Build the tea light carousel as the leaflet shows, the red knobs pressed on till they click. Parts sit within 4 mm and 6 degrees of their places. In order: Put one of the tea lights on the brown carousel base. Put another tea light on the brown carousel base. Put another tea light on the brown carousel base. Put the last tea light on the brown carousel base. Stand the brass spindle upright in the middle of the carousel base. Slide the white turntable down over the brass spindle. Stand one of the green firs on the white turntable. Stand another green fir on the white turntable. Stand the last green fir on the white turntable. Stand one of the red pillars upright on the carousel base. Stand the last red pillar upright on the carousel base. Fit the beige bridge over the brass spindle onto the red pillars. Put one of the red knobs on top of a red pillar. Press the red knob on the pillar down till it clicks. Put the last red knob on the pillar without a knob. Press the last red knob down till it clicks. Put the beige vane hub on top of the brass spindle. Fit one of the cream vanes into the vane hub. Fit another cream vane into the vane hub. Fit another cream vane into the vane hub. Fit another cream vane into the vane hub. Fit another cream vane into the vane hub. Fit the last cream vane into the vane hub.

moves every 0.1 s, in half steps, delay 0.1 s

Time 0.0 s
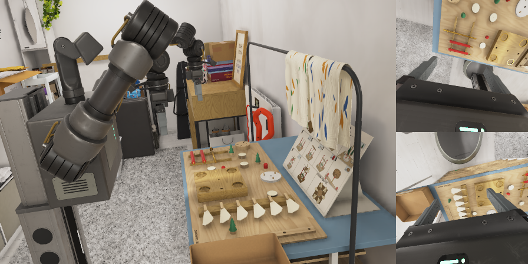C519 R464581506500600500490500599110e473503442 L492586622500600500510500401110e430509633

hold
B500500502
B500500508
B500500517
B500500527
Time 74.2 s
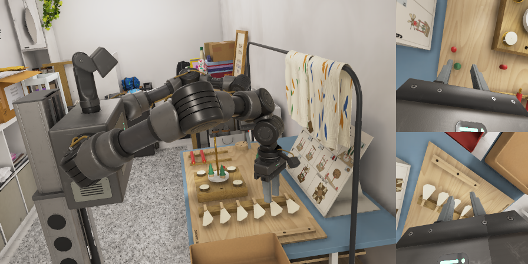C519 R541634471500600500436500423037e494548434 L551645596503591458400500492043e485570632

L503506501500500500500
hold
hold
L499504498
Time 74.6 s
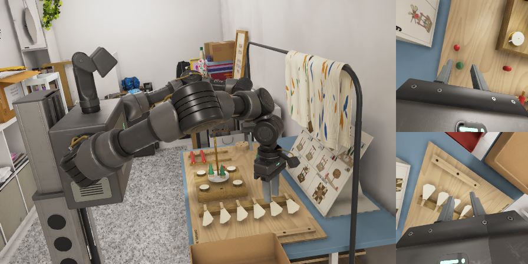C519 R541633471500600500436500423037e494548434 L551646597503591458400500491043e485571631

L500516500
L500534500
L502554499
L500568500
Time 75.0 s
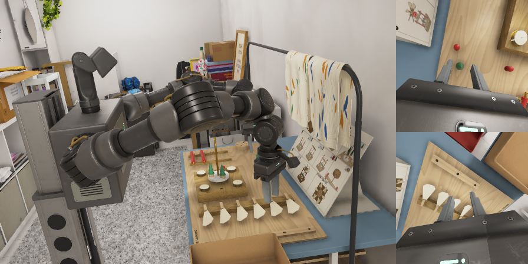C519 R541633471500600500436500423037e494548434 L551650597503591458400500491043e486574631

L500562500
L500546500
L500524500
hold
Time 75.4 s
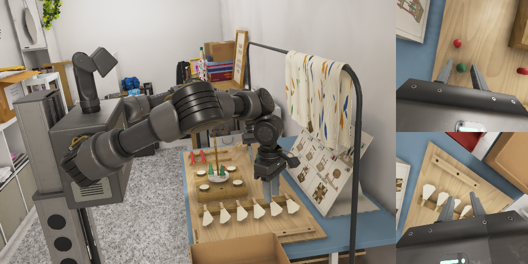C519 R541634471500600500436500423037e494548434 L552662597503591458400500491043e487581631

hold
L500500500500500500470
hold
hold
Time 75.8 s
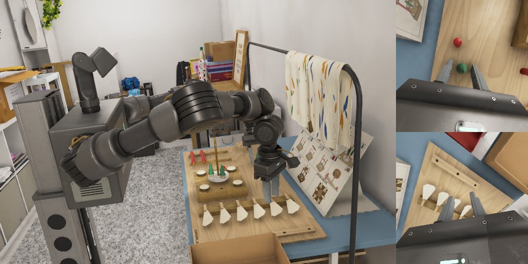C519 R541633471500600500436500423037e494548434 L552662597503591458400500491030e487581631

hold
hold
hold
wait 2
L497478499
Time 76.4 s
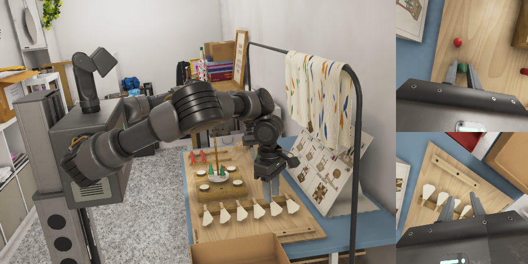C519 R541634471500600500436500423037e494548434 L552662597503591458400500491023e487581631

L493454493500502500500
L475428476502508499500e484440520
L452416455502516499500e479432523
L425420434504524500500
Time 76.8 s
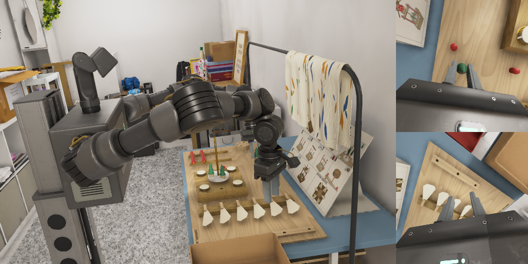C519 R541634471500600500436500423037e494548434 L547651592502591459400501496023e484572634

L409436421504530500500
L400456410506534501500
L396468408503534501500
L396478405503536501500
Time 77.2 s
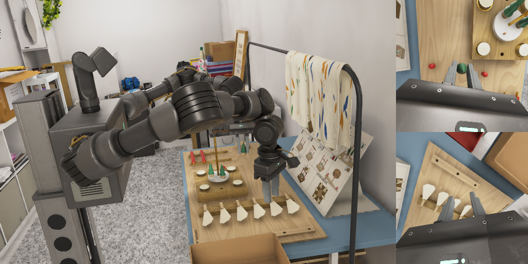C519 R541634471500600500436500423037e494548434 L529641576495592462401501517023e481564637

L394488404501536502500e506482480
L400498410501534502500
L413506423499528503500
L442516447499520503500
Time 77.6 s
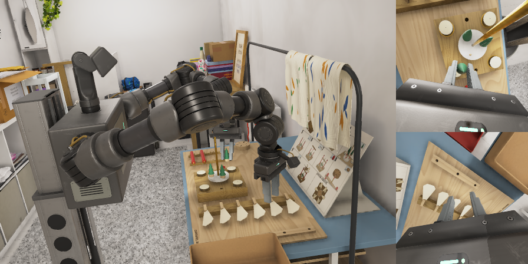C519 R541633471500600500436500423037e494548434 L511639559487593465407501538023e483562632

L468524473
L489518490500504500500
L496508498500502500500
hold
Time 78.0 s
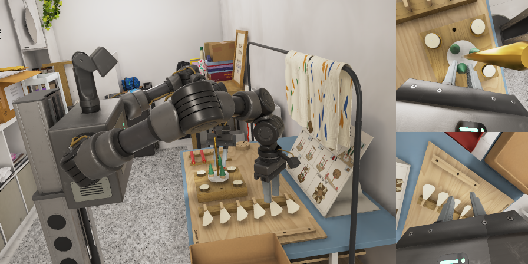C519 R541634471500600500436500423037e494548434 L507643555485593466409500542023e484564630

hold
L500500500
L501502502495500503500
L502502503484500508500
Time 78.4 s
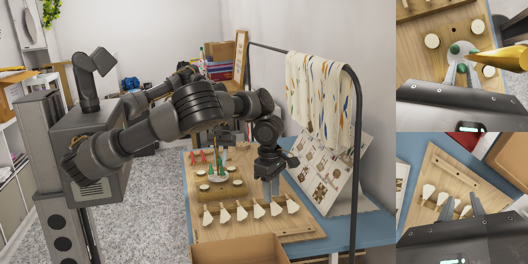C519 R541634471500600500436500423037e494548434 L507643555484592466409500542023e484564631

L502502503480500510500
hold
hold
hold
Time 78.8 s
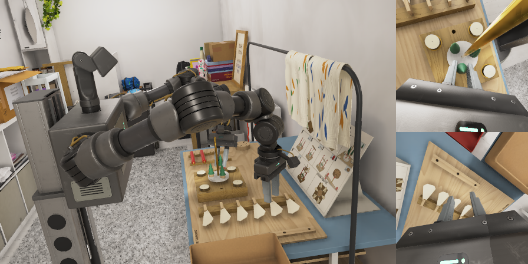C519 R541633471500600500436500423037e494548434 L507643556480588458409500543023e483568634

hold
L500502500
L500506500
L498510501498500501500
